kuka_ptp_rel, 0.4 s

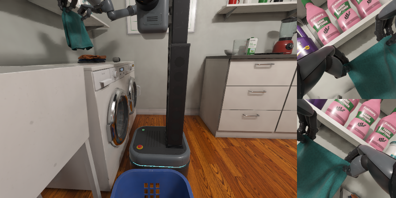R joints 115 92 -116 138 14 -49 109, 587 -143 1178, 61 13 -79, 79 3 61, 3, tips 18 41 122, 25 60 125, 6 61 125, -13 54 121. L joints 73 60 -65 130 16 -77 90, 587 19 1180, 60 -14 -78, -78 6 -62, 0, tips 17 -43 121, 25 -60 125, 6 -59 125, -13 -52 121. Torso joints 642. Base. Camera 13 885 884, 8 -95 -31, -100 -7 -2

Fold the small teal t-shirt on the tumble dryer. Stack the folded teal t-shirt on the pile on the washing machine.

R: PTP_REL {A1 -1.84, A2 3.54, A3 0.74, A4 -1.38, A5 -5.19, A6 3.60, A7 0.73}
R: GRIP(0.0)
L: PTP_REL {A1 1.61, A2 -4.45, A3 -1.30, A4 -3.07, A5 -4.37, A6 -1.60, A7 0.94}
L: GRIP(0.0)
